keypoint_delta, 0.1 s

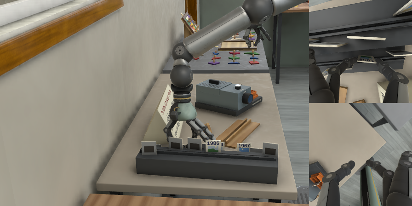R 486 510 2255, 0 100 0, 83 0 56, 27, tips 0 -23 145, 23 99 132, 0 21 147, -23 103 129. L 65 642 1357, -1 98 -18, -90 7 43, 44, tips 0 47 144, 23 -103 128, 0 -15 146, -23 -103 128. Base. Camera 702, -2 34 94, 100 6 0

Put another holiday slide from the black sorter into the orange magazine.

R500500500496500497504500502t500500500i500503498m500500500r500500500 L500500500513499494486501507t500492500i500499500m500506498r500500500 B500500500
